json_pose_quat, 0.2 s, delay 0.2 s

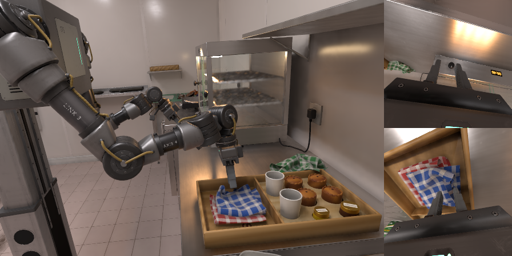R 584 -240 64, 7 -19 -98, 18 97 -17, 26. L 506 231 121, 58 -7 -81, 12 99 0, 35. Base. Camera 363 -861 456, 16 94 -30, 98 -19 -7
{"right": {"position": [0.584, -0.240, 0.064], "rotation": [0.045, 0.088, 0.991, -0.092], "gripper": 0.026}, "left": {"position": [0.506, 0.231, 0.121], "rotation": [0.308, 0.056, 0.950, -0.017], "gripper": 0.035}, "base": [0.000, 0.000, 0.000]}

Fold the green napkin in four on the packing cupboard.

{"right": {"position": [0.588, -0.263, 0.075], "rotation": [0.065, 0.081, 0.994, -0.025], "gripper": 0.007}, "left": {"position": [0.506, 0.231, 0.122]}}
